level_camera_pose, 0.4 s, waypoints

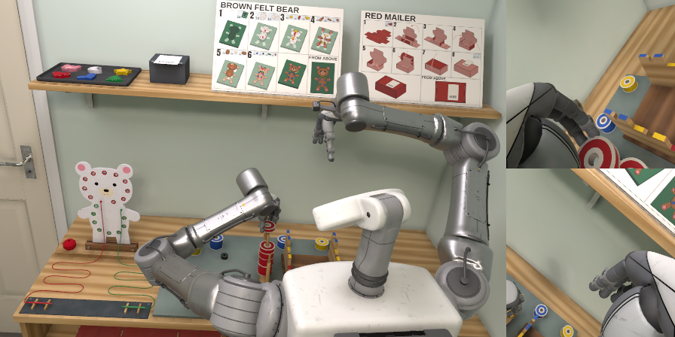R 238 496 1125, 0 100 0, -11 0 99, 104, tips 9 -10 133, 25 112 135, 7 113 135, -11 113 131. L 106 816 1188, 0 100 2, -50 2 -87, 48, tips 13 -19 134, 26 -82 136, 7 -83 136, -11 -46 60. Base. Camera 1058, 3 46 89, 100 -7 0
R560624531500600500489500599104t500500500i500500500m500500500r500500500 L527704547500600502450502413048t500500500i500500500m500500500r500500500 B500500500

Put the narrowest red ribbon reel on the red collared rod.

R559624531500600500489500599104 L528705545501600501450501413033t501487498i499506499m500506499
